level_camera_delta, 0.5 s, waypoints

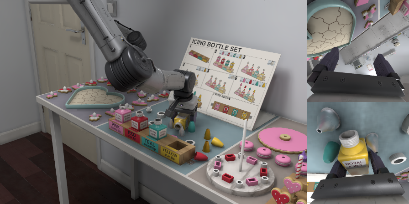R 118 551 1170, 8 98 19, -92 0 40, 62. L -164 431 1388, -53 64 -56, 14 -59 -80, 94. Base. Camera 570, 0 38 93, 100 0 0

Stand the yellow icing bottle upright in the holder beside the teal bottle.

R500500500500500500477 L500500500 B500500500
